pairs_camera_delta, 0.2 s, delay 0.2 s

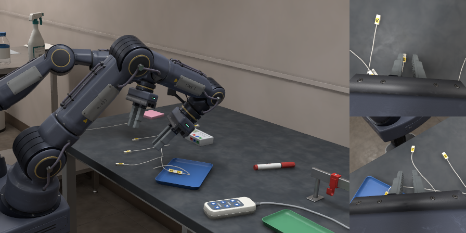R -51 83 1417, -71 70 8, -20 -30 93, 19. L -142 26 1638, -30 95 3, -69 -24 69, 19. Camera 568, 4 -96 -29

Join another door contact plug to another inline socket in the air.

R: position x=-44 y=-18 z=+42 rotation rx=+0.9 ry=-15.1 rz=-4.9 | L: position x=+7 y=+22 z=+7 rotation rx=-0.2 ry=+3.0 rz=+1.1
